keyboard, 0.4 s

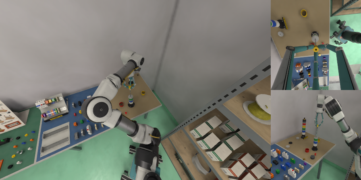R -47 617 498, -1 100 -4, -18 -4 -98, 16, tips 0 -14 199, 12 7 199, -13 7 199. Base. Head -74 53. Camera 948, 0 80 60, 100 0 0

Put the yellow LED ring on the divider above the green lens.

> f8 x15
